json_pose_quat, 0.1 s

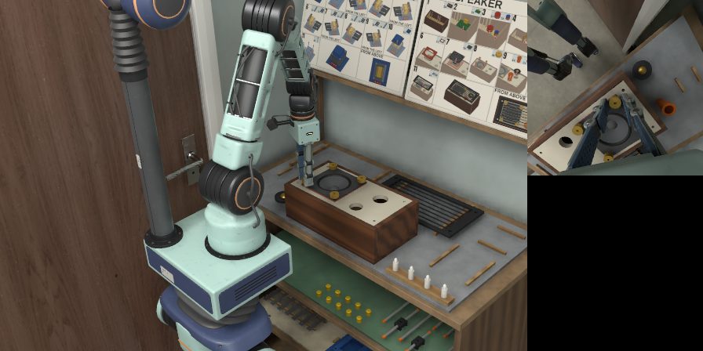R 396 161 151, 0 0 -100, 40 92 0, 31. Base. Camera -675 -999 1090, 54 67 -51, 75 -65 -7
{"arm": {"position": [0.396, 0.161, 0.151], "rotation": [0.001, 0.203, 0.979, 0.000], "gripper": 0.031}, "base": [0.000, 0.000, 0.000]}

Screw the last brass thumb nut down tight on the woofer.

{"arm": {"rotation": [0.001, -0.015, 1.000, 0.000]}}
